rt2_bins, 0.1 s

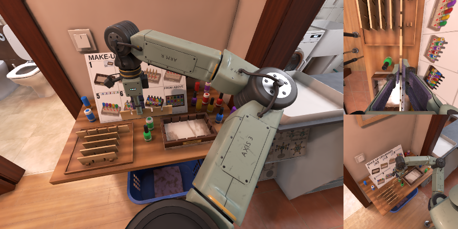R 622 130 129, 1 1 -100, 98 21 1, 4. Base. Camera 238 1 477, 72 1 -70, 1 -100 0

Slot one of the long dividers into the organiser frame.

0 129 110 128 128 128 128 255 128 128 128
